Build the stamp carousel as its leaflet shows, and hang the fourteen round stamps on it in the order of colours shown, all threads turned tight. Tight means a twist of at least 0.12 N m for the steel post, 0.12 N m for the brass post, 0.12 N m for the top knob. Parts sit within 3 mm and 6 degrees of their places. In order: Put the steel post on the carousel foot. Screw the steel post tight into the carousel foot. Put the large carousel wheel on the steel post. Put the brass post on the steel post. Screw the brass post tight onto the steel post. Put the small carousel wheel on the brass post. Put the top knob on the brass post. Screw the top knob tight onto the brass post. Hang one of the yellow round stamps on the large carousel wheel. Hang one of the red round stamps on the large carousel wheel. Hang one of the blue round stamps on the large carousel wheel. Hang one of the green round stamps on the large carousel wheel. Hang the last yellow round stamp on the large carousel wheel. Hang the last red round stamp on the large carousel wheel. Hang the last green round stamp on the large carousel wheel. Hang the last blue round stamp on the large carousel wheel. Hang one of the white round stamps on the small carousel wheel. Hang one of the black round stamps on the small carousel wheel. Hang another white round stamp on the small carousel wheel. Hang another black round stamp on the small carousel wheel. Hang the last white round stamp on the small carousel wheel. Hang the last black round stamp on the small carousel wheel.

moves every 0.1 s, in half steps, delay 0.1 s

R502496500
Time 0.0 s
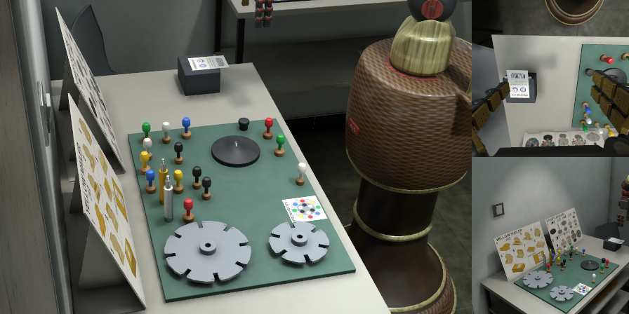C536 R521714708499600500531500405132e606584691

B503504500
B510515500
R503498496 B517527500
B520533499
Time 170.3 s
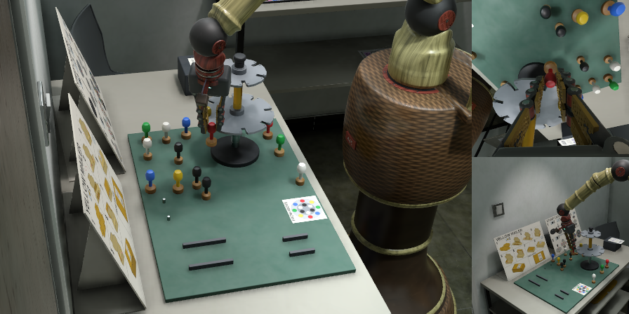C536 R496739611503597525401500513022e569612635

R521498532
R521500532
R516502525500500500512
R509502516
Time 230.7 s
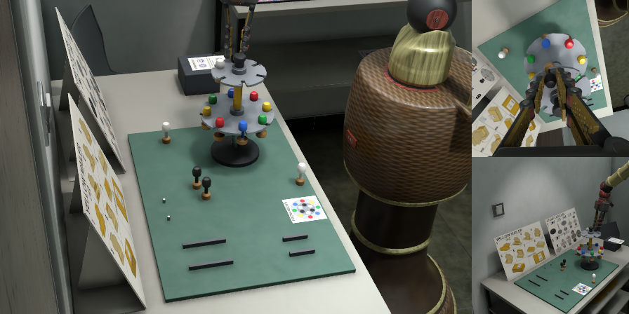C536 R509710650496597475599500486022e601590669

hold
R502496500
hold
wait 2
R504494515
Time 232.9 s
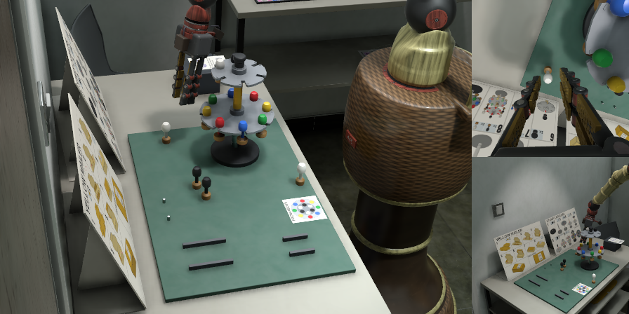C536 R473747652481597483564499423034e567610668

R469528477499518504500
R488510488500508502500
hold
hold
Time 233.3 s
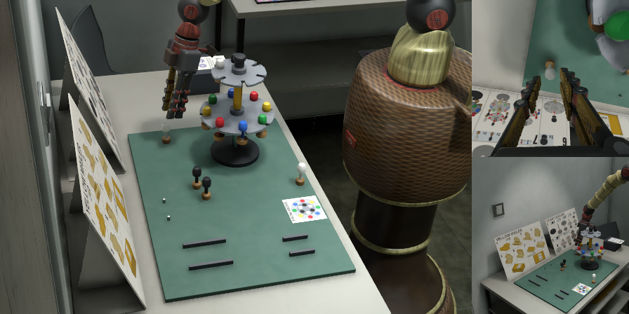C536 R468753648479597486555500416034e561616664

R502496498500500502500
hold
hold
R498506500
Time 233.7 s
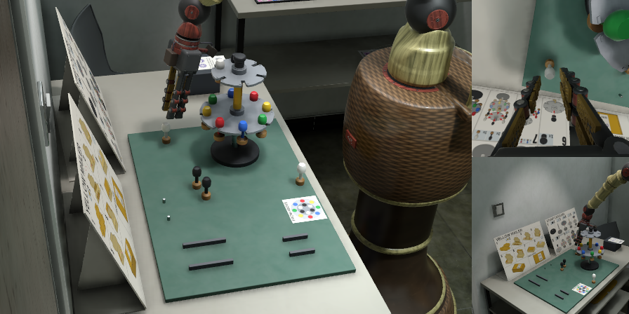C536 R468753648478597486555500416034e561616664

R496518497500502500500
R492532497
R493538495
R493534495
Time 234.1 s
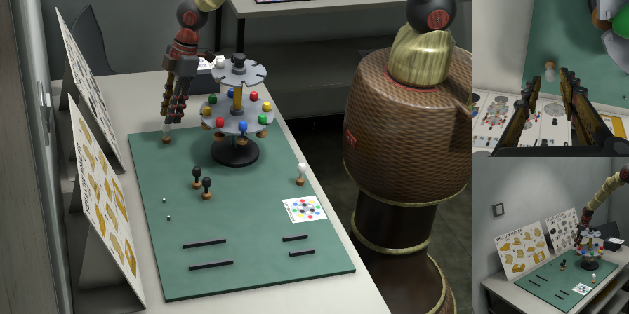C536 R466758647478597486554500416034e558619664

R497526495500500502484
R498512498
R502506498
hold
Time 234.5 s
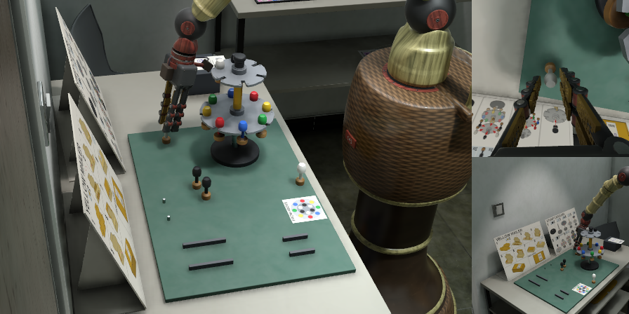C536 R465763647478596486554500416032e555623663

hold
hold
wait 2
R506482503
R511464506
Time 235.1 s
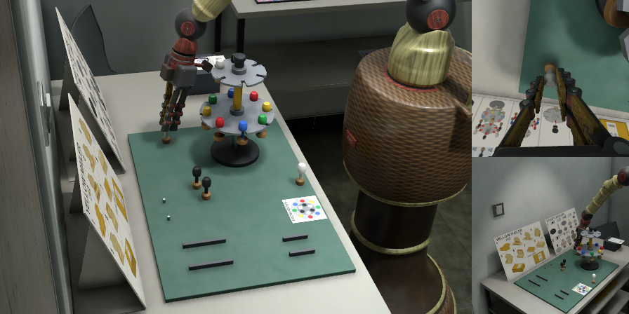C536 R465763647478596486554500416022e555623663

R522436514500502500500
R537418522500504500500
R555416536500506500500
R571428547500506498500
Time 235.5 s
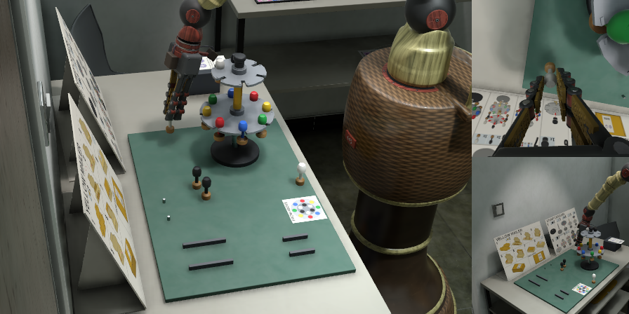C536 R469753649477596486553500415022e562615665

R580440554500506498500
R582444554500506498500
R586446555500506498500
R588446553500506498500
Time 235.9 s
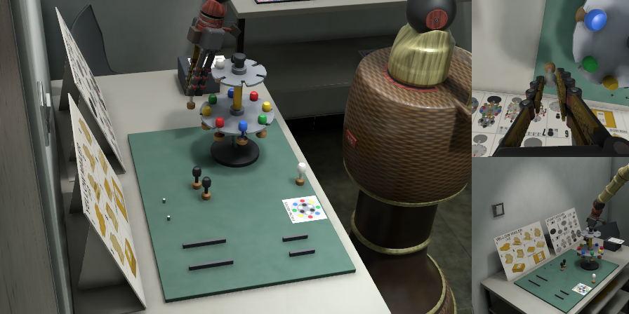C536 R484740659476596487549500413022e577603669

R592444546500506498500
R593444538500506498500
R595444524501506496500
R597444512501506496500
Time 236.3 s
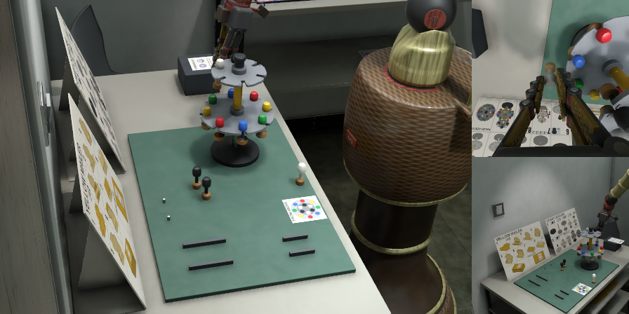C536 R501730668476596487546500411022e596594672

R600444497500506498500
R598444484500506498500
R593442467500504498500
R579444453500504498500
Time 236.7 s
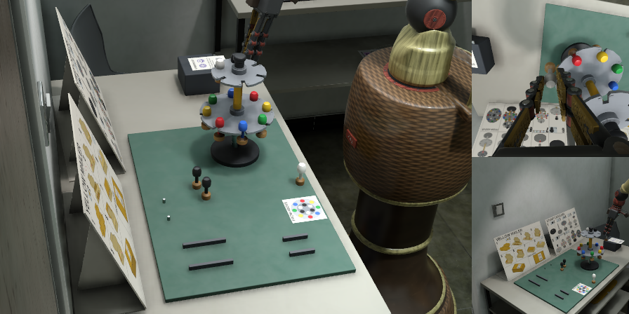C536 R521719668475596489542500409022e618587671

R549452437500506498500
R518462430
R492478442498504498500
R480490460
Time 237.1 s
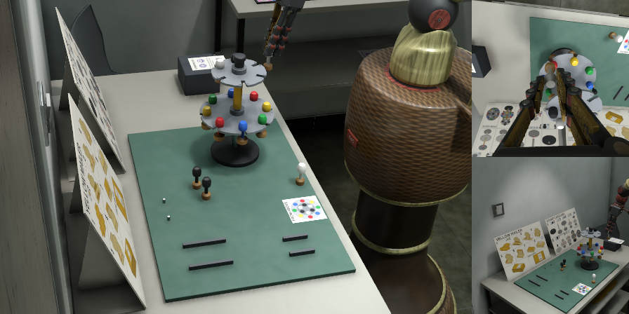C536 R532710657475596491538501408022e633584669

R485496481
R495494495
hold
hold
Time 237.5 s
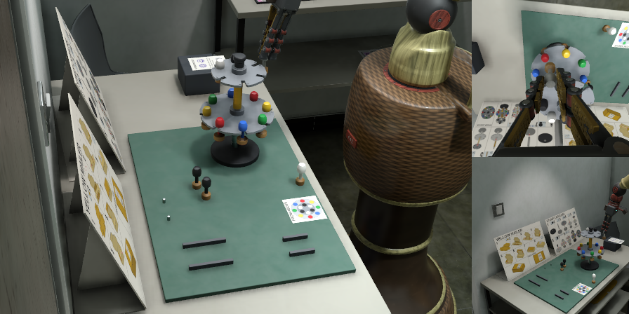C536 R528709651476597490537500407022e631583669

hold
R491498492
R485498483
R477498478
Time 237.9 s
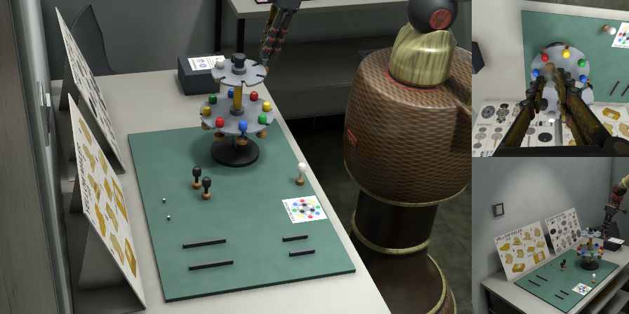C536 R528709651476596490537500407022e630583669

R477500480
R479502482
R482504485500500500512
R490502490
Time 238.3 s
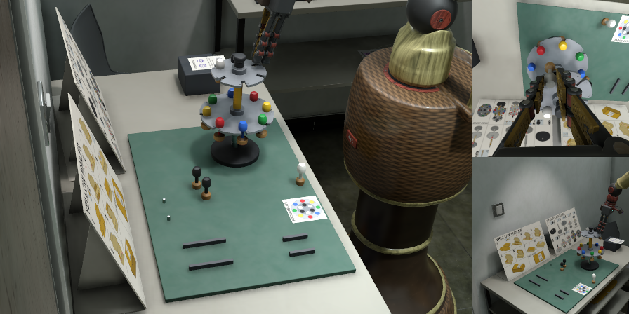C536 R524710647476597490537500407022e625584668

R496502497
R500498502500500502500
hold
hold
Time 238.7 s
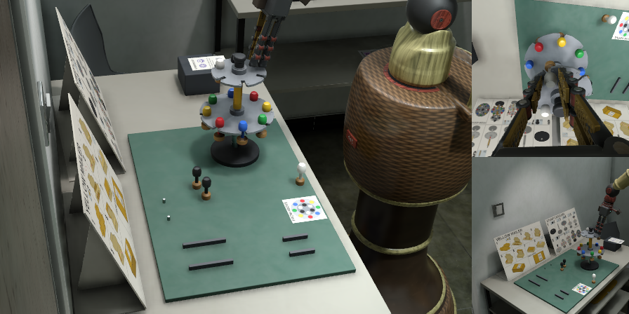C536 R522711645476597490537500407033e623584667

hold
hold
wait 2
R519494507
R538492515
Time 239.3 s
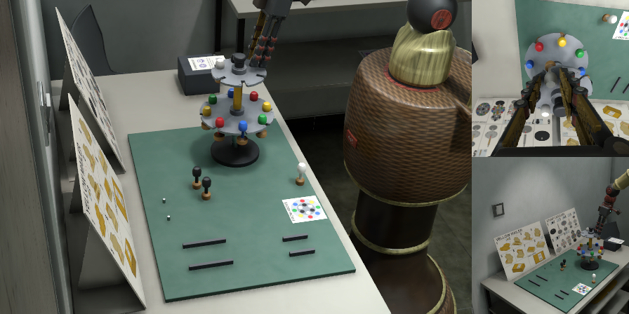C536 R522711645476597490537500407034e623584668

R561490521
R574494519500502500500
R584510496500508500500
R581530467500514498500
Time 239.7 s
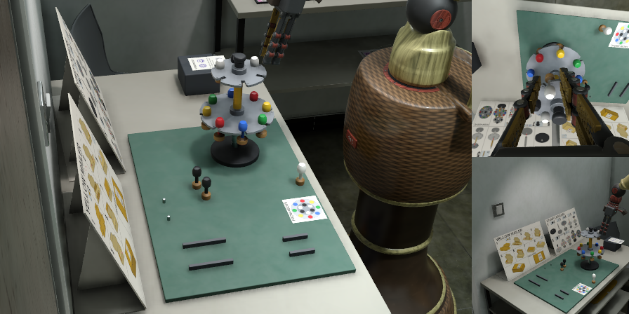C536 R532710648475596490537500407034e634583669

R560548433500520498500
R533554412500522498500
R505556399500522498500
R483554398498520500500
